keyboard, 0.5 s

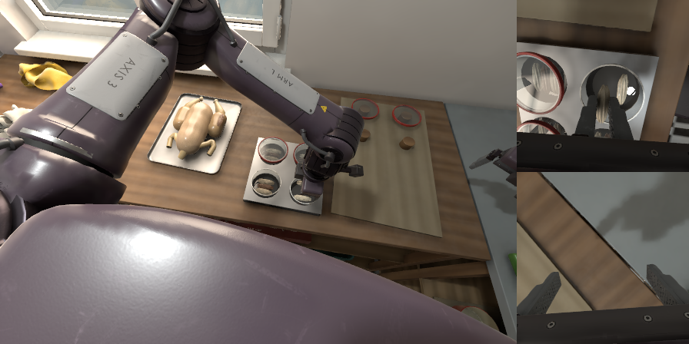R 645 540 261, 21 96 19, 67 0 -75, 110. L 139 582 269, 4 98 18, -20 18 -96, 14. Base. Camera 662, 0 88 47, 100 0 0

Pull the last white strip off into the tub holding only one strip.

L> d3 f27 w5 x5
